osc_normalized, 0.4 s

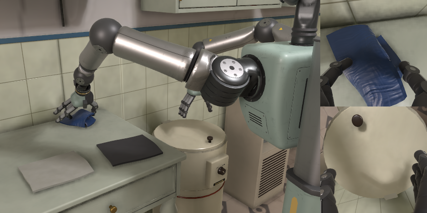R 624 20 850, 0 0 -100, 0 100 0, 126, tips 0 -75 145, 23 74 147, 0 74 147, -23 74 147. L 684 551 885, 50 5 -87, 8 -100 -1, 79, tips 0 53 146, 23 -101 130, 0 -44 147, -23 -101 130. Camera -634 701 1393, 87 -34 -34, -37 -93 0

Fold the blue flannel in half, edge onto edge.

[0.000, 0.000, 0.000, 0.000, 0.000, 0.000, -1.00, 0.000, 0.000, 0.000, 0.000, 0.000, 0.000, 0.000, 0.000, 0.000, 0.000, 0.000, 0.000, -0.004, -0.002, -0.045, 0.000, 0.000, 0.000, -0.26, 0.000, 0.036, -0.009, 0.000, -0.022, -0.017, 0.000, -0.126, 0.009, 0.000, -0.022, -0.017]
